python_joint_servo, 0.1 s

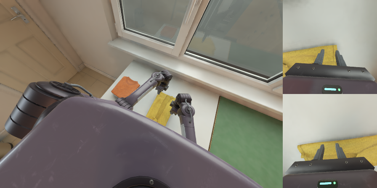R joints 2 -1 -23 91 -4 -92 -58, 429 -67 56, 0 0 -100, -100 7 0, 37. L joints 21 -4 -13 66 -22 -88 -69, 538 87 54, 0 -1 -100, 97 -25 0, 37. Torso joints 830. Base. Camera 111 32 761, 41 23 -88, 49 -87 0
right.servo_j([0.028, -0.011, -0.407, 1.582, -0.074, -1.612, -1.015])
right.gripper.move(0.037)
left.servo_j([0.374, -0.077, -0.222, 1.150, -0.383, -1.527, -1.210])
left.gripper.move(0.037)
torso.move(0.830)
base.move(0.000, 0.000, 0.000)

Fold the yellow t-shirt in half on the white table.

right.servo_j([0.115, -0.045, -0.381, 1.473, -0.092, -1.597, -1.038])
left.servo_j([0.367, -0.074, -0.239, 1.154, -0.347, -1.518, -1.167])
